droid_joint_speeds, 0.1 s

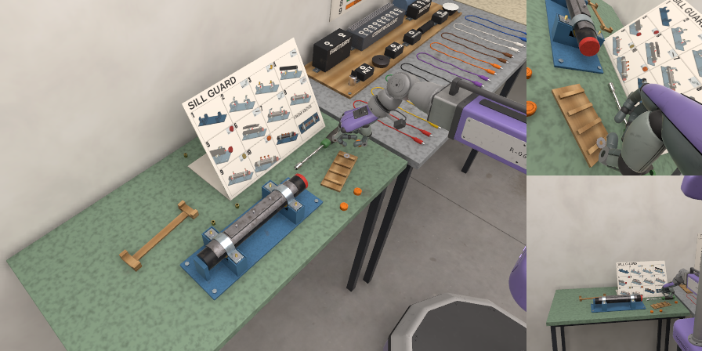R joints 8 84 45 32 -62 -58, 643 13 67, 0 1 -100, 76 66 1, 4, tips 17 31 104, 18 64 105, 7 36 87, -9 32 79, -18 32 70. Torso joints 668. Base. Camera 250 814 929, 45 -48 -75, -75 -66 -2

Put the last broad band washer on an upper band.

[0.02, 0.00, -0.006, 0.01, -0.01, -0.02, 0.96, 0.000, 0.000, 0.000, 0.000, 0.000, 0.000, 0.000, 0.000, 0.000, 0.000, 0.000, 0.000, 0.000, 0.000, 0.000, 0.000, 0.000, 0.000, 0.00]
